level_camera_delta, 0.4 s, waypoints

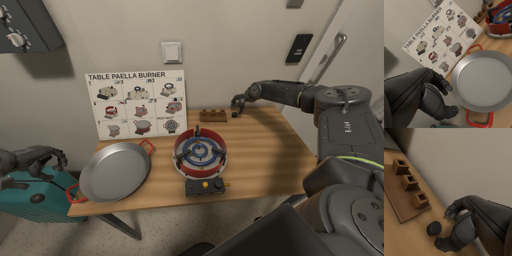R 243 507 634, 0 100 0, -35 0 94, 46, tips 12 10 104, 20 69 105, 5 69 105, -8 34 56, -17 33 50. L -385 386 209, 0 100 0, -14 0 -99, 29, tips 10 -19 104, 18 -60 106, 3 -60 105, -8 -34 55, -18 -33 50. Base. Head -26 46. Camera 557, 0 72 70, 100 0 0

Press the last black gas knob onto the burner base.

R496501500500500500501t500500500i500500500r500500500l500500500 L500500500500500500499t500500500m500500500r500500500l501500499 B500500500 E500500
